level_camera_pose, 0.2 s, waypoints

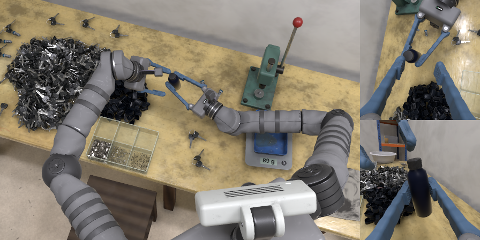R 16 1372 796, -78 -1 62, 60 -25 76, 28. L -22 1306 753, 54 80 26, -23 44 -87, 60. Camera 2303, 3 90 43, 100 -3 0
R504843449422499562560475576028 L495827438554580526477544413060

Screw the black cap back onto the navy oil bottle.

R499841448422496562562497578000 L487824434567571522491536407060
